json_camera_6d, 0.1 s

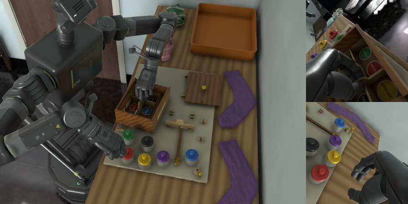R -138 175 1072, 0 67 75, 97 19 -17, 21, tips 14 29 124, 23 65 125, 6 65 126, -10 41 66, -21 39 59. L -44 -25 1363, 1 69 73, 40 -67 62, 2, tips 15 -39 124, 24 -56 125, 5 -55 125, -10 -43 56, -22 -41 51. Camera 1074, 0 -66 -75
{"right": {"position": [-0.138, 0.175, 1.072], "rotation": [0.256, -0.721, 0.644, 0.967, 0.190, -0.172], "gripper": 0.021, "thumb": [0.014, 0.029, 0.124], "index": [0.023, 0.065, 0.125], "middle": [0.006, 0.065, 0.126], "ring": [-0.010, 0.041, 0.066], "little": [-0.021, 0.039, 0.059]}, "left": {"position": [-0.044, -0.025, 1.363], "rotation": [-0.914, -0.285, 0.287, 0.404, -0.668, 0.625], "gripper": 0.002, "thumb": [0.015, -0.039, 0.124], "index": [0.024, -0.056, 0.125], "middle": [0.005, -0.055, 0.125], "ring": [-0.010, -0.043, 0.056], "little": [-0.022, -0.041, 0.051]}}

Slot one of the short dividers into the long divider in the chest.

{"right": {"position": [-0.110, 0.162, 1.092], "rotation": [0.084, -0.744, 0.663, 0.996, 0.062, -0.058], "gripper": 0.022, "thumb": [0.015, 0.028, 0.124], "index": [0.023, 0.065, 0.125], "middle": [0.006, 0.065, 0.126], "ring": [-0.010, 0.041, 0.066], "little": [-0.021, 0.039, 0.059]}, "left": {"position": [-0.044, -0.028, 1.361], "rotation": [-0.915, -0.284, 0.287, 0.404, -0.668, 0.625], "gripper": 0.004, "thumb": [0.015, -0.037, 0.124], "index": [0.024, -0.058, 0.125], "middle": [0.005, -0.057, 0.125], "ring": [-0.011, -0.042, 0.056], "little": [-0.021, -0.040, 0.052]}}
